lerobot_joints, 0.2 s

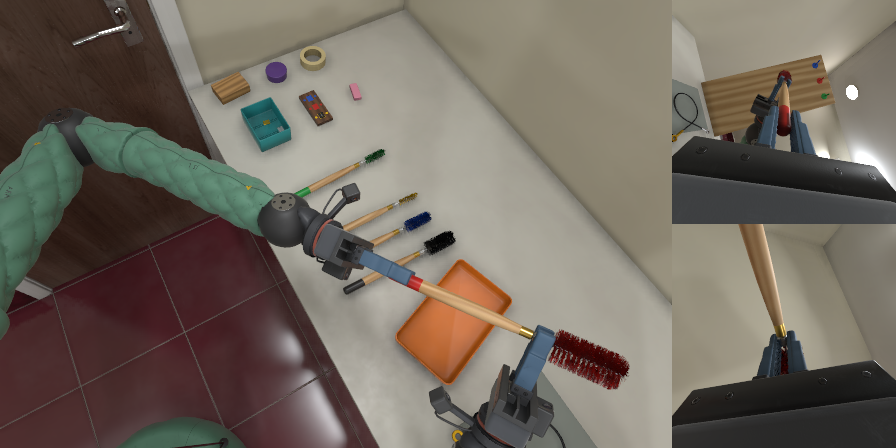R joints 34 16 -27 113 -153 5 -95, 816 -8 406, 59 54 60, -60 -20 77, 10. L joints 52 63 -52 127 1 0 -38, 715 149 365, 53 -82 20, -45 -7 89, 17. Torso joints 587. Camera 529 38 927, 22 36 -91, 89 -45 4
{"right_j1.pos": 34.0, "right_j2.pos": 16.0, "right_j3.pos": -27.1, "right_j4.pos": 113.3, "right_j5.pos": -152.8, "right_j6.pos": 5.4, "right_j7.pos": -94.9, "right_grip.pos": 9, "left_j1.pos": 51.7, "left_j2.pos": 62.7, "left_j3.pos": -52.4, "left_j4.pos": 126.7, "left_j5.pos": 1.3, "left_j6.pos": 0.4, "left_j7.pos": -38.0, "left_grip.pos": 16, "t1.pos": 586.6}

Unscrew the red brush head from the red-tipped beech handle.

{"right_j1.pos": 36.2, "right_j2.pos": 18.6, "right_j3.pos": -32.2, "right_j4.pos": 108.5, "right_j5.pos": -142.9, "right_j6.pos": -12.6, "right_j7.pos": -103.5, "right_grip.pos": 0, "left_j1.pos": 50.3, "left_j2.pos": 62.0, "left_j3.pos": -51.0, "left_j4.pos": 126.7, "left_j5.pos": 15.4, "left_j6.pos": -0.1, "left_j7.pos": -23.9, "left_grip.pos": 0, "t1.pos": 587.1}
